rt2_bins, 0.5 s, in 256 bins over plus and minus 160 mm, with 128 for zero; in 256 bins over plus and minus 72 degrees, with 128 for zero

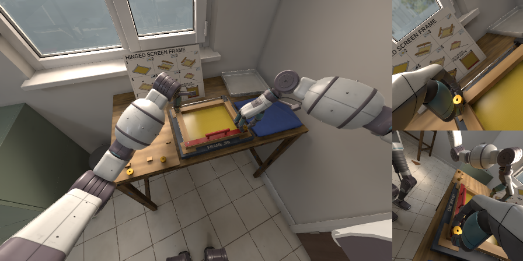R 586 -308 80, -1 -1 -100, -1 100 -1, 18, tips 21 39 153, 34 77 154, 9 77 154. L 765 17 78, 1 1 -100, -100 1 -1, 18, tips 22 -39 153, 34 -77 154, 9 -78 154. Base. Head -8 54. Camera 184 -10 642, 59 -8 -80, -13 -99 0

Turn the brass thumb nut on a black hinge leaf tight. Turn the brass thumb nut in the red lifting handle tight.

0 127 129 128 128 128 57 247 129 125 128 128 129 129 128 129 128 129 129 127 129 128 58 248 128 130 129 128 127 128 128 127 128 128 128 128 128 128
